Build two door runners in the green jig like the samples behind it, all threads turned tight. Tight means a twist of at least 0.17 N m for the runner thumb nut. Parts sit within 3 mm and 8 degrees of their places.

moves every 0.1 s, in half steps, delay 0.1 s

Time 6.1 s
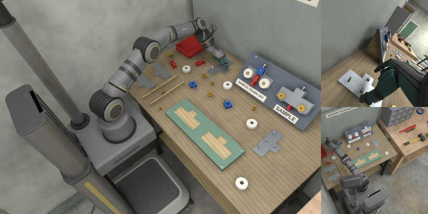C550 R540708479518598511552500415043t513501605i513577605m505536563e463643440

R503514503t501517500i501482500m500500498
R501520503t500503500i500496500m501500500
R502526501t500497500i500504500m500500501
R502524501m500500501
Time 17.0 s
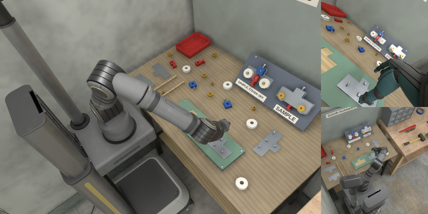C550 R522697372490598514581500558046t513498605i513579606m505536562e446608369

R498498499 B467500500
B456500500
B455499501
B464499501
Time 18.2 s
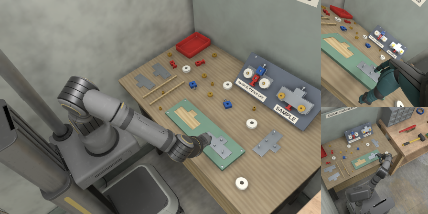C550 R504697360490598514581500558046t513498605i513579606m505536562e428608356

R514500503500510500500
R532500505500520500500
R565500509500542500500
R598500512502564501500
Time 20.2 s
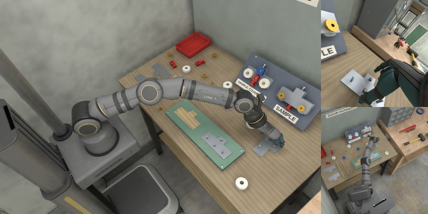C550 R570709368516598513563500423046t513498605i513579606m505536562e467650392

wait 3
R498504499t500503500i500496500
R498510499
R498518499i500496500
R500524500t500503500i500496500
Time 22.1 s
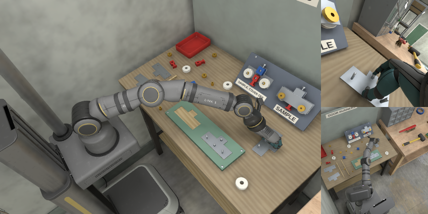C550 R570714368516598513564500423029t513509605i512566606m505536562e468652392

Rt499504500
hold
Rt500500499i500498500
Rt501507499i501491499
Rt501515498i502483497m500500498
Rt502521496i503479495m500500497
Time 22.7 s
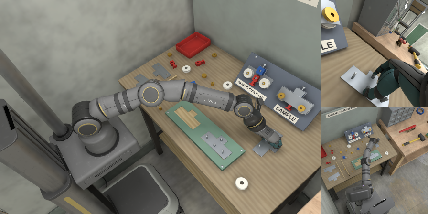C550 R570714368516598513563500423026t513512604i513564606m505536562e468652392

hold
Rt501522495i502479494m500500497
hold
Rm500500497
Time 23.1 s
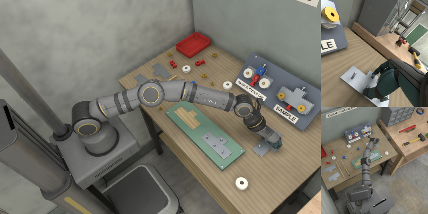C550 R570714368516598513564500423024t513513604i513563605m505536558e468652392

hold
hold
R500486500t502521496m500500498
R499472502
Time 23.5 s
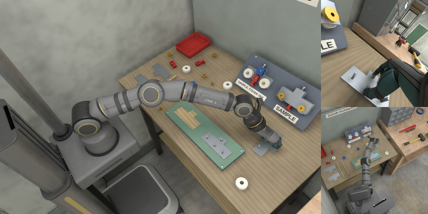C550 R570714368516598513564500423024t512513604i512563605m505536556e468652392

R499446502
R496426501t502522496i503479495m500501498
R485408507500492500500
R467402516500482500500
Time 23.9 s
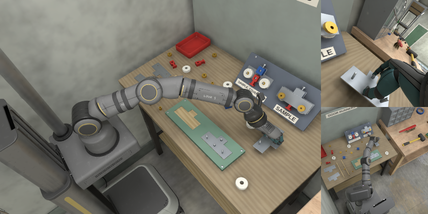C550 R570705368516598513564500423025t513512605i513563605m505537553e467649392

R436404534500462500500
R406414549500446500500
R379438565501430503500
R365464574501422503500
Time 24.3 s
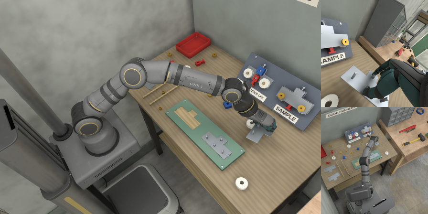C550 R559690373513598516579500438025t513513605i513563605m505537553e458630395

R358482581499416502500
R356490582500414500500
R356494582500414500500
R356496580500414500500
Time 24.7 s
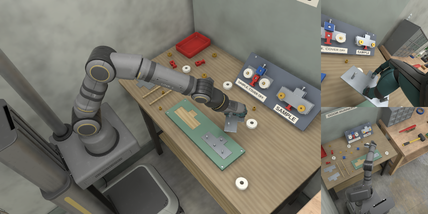C550 R536687386504598521598500480025t513513605i513563605m505537553e440609386

R356504580500414500500
R359514579500416500500
R367538573500420500500
R382560568501428503500
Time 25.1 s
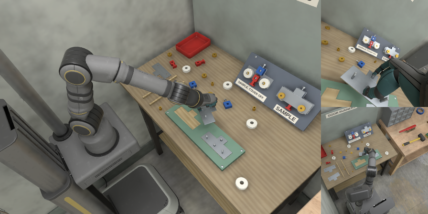C550 R512689399495598519596500528025t513513605i513563605m505537553e425602379

R409578552501444503500
R438584537503460503500
R465572519502478501500
R484554509
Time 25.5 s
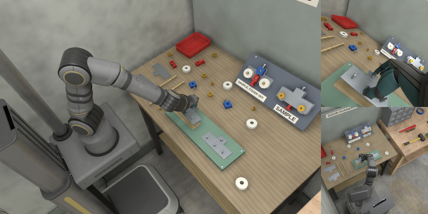C550 R497701408488598517583500556025t513513605i513563605m505537553e424602378

R495530502
hold
R500504500
hold
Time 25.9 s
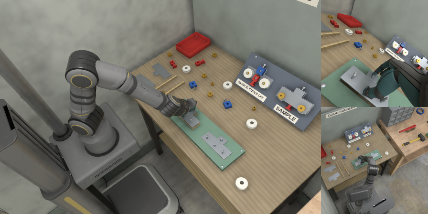C550 R495707408488598517581500558025t513513605i513563605m505537553e429604376

hold
hold
hold
R502500501
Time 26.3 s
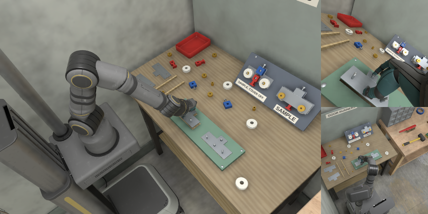C550 R495707408488598517581500558025t513513605i513563605m505537553e429604376

R503504499497500501500
R503508499
R502510501
R502512501
R502512501
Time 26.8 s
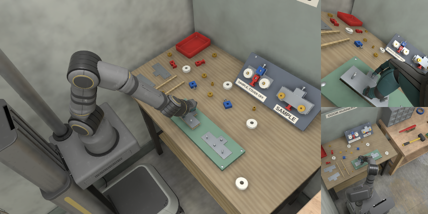C550 R495708408488598516581501558025t513513605i513563605m505537553e430604376

R502512501
R500512500
R500508500
hold
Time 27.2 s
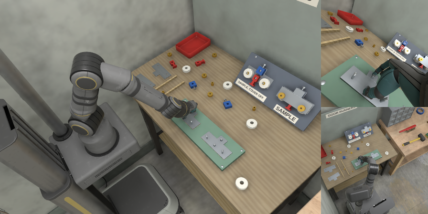C550 R496710408488598516581501558025t513513605i513563605m505537553e432605376

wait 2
Rt502517497i502484496
Rt500506499i500494499
Rt500499500i500501500
R500498500t500499500i500501500
Rt500498500i500501500
R502496501t500498500i500502500
R502486501t500495500i500505500m500500501
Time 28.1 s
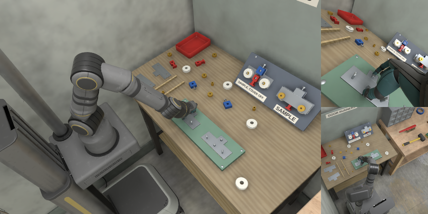C550 R495711408488598516581501558028t513511605i513566605m505537553e432605375

R502472501t500491500i500511500m500499505
R500450500t500487500i500514500m500500506
R500436500t500491500m500500505
R500436500m500500505
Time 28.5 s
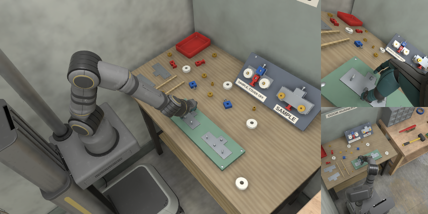C550 R496707409488598516581501558042t513502605i512577606m505537557e429604377

R500448500
R502468501
Rm500500501
R503494499m500500501
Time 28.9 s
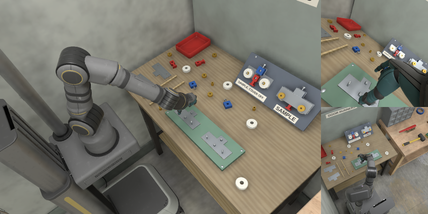C550 R495698409488598516581501558049t513497605i512582605m505537562e422601379

hold
hold
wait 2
Rt500498500i502502500m500501510
Rt500496499i503505499m499512529
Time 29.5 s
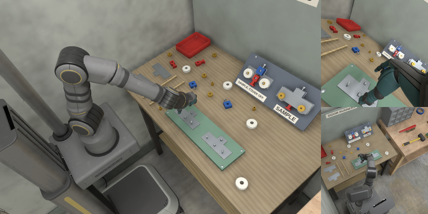C550 R496697408488598516581501558049t513497605i512582605m505537562e422601379

Rt500494499i504506499m498537540
Rt500494499i504505499m499548531
Rm500536512
Rm500522501
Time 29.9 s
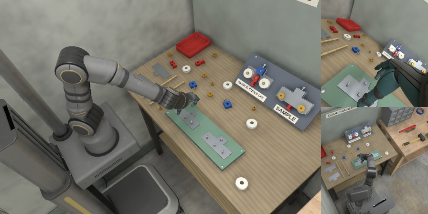C550 R496697408488598516581501558074t513491604i517588604m503568604e422601379

Ri500501500
hold
hold
hold
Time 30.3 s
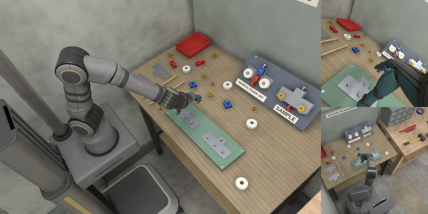C550 R496697408488598516581501558080t513489603i518589604m503589605e422601379

R505500517499502497500t500508501i500495501m500495500
R509500535499504497500
R517500572497506497500t500506501i500495501m500495500
R523500606495510496500t500503501m500499500
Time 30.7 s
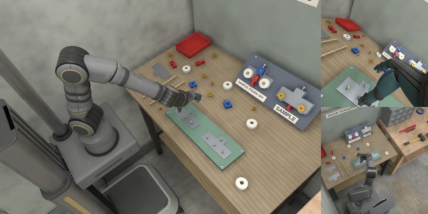C550 R496697412489598515582500557075t513496604i518584605m504585605e422601379

R531500637491512495500t500509501i500494501m500497500
R535498655491514495500t500502500i500499500m500499500
R539496667492516493500t500508501i500496501m500497500
R540496672492516493500t500495499i500501499m500499500
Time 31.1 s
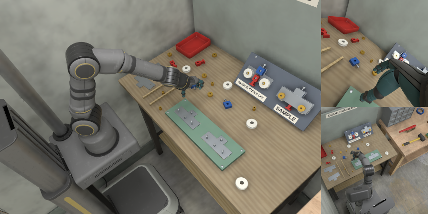C550 R501697433491599511586502552067t513502605i518581606m504583605e427603385

R540498672490516492500
R538498671490516492500t500494499i500502499
R539498669490516492500e501572639
R539498667490516492500
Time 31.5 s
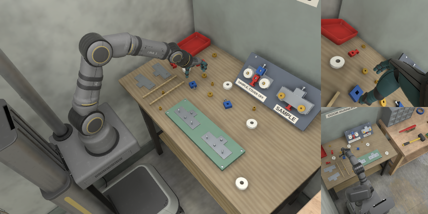C550 R508697461495600506590502544071t513498604i518581605m504582605e430609405

R539504657490516492500
R534514642492514493500
R523538608494510494500
R515558571495506496500
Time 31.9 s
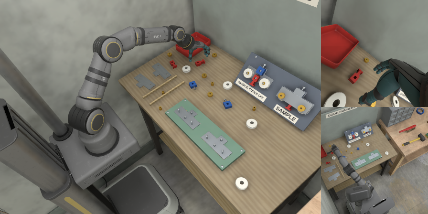C550 R514698487499600501593501536072t513497604i518581605m504582605e432625426

R509562535
R506552513
R504532501
hold
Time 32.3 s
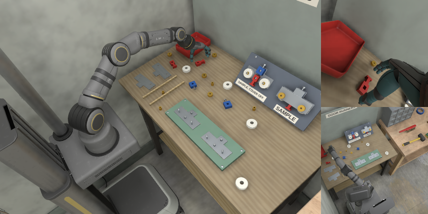C550 R515708494500600499594500534072t513497604i518581605m504582605e435638433

hold
hold
hold
hold
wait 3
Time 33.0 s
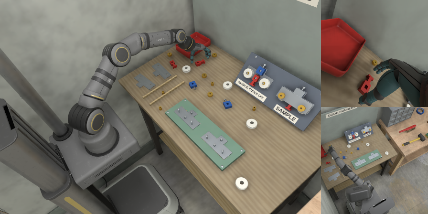C550 R515709493500600500594500534072t513497604i518581605m504582605e435639433

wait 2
R501504496t500505500i500494500m500495500
R501510496
R501518498t500505500i500495500m500495500
R501522498t500505500i500494500m500495500
R501520498t500505500i500494500m500495500
